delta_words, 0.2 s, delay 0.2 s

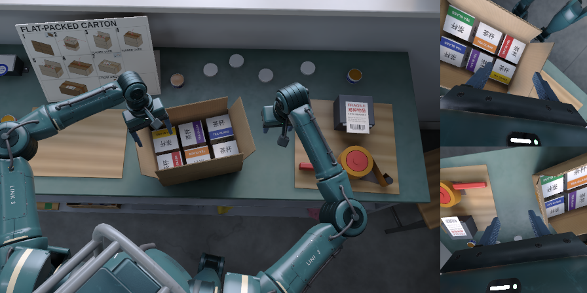R 167 1007 378, -1 100 1, -100 -1 -9, 60. L -195 1035 363, 13 94 -31, -91 -1 -41, 86. Base. Camera 1265, 0 95 30, 100 0 0

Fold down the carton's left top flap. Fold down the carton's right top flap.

R up 1 tipaway 0 L right 0 B497511580
